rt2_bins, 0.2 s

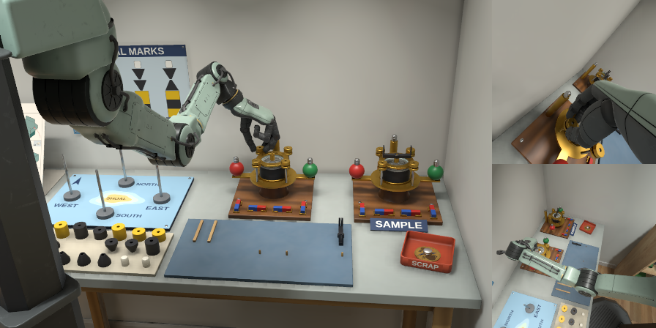R 772 207 147, 0 0 -100, 67 -75 0, 16, tips 16 37 148, 31 71 150, 8 74 150, -14 51 68. Base. Camera -397 -781 878, 66 59 -46, 64 -76 -6

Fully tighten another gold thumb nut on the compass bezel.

0 128 128 128 128 128 128 250 122 113 132 130 135 130 129 135 131 128 128 128 128 128 128
